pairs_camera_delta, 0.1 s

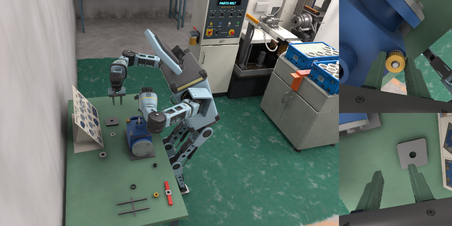R -366 -69 1862, -7 78 63, -96 12 -25, 38. L -160 30 1817, -8 77 63, 70 -41 59, 29. Base. Camera 1357, 8 -77 -63

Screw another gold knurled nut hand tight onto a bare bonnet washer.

R: position x=+1 y=-1 z=+0 | L: position x=+2 y=+0 z=+0 rotation rx=-1.2 ry=+12.4 rz=+10.1 grip=+10 | base forward=+0 left=+0 turn_left=+0.0
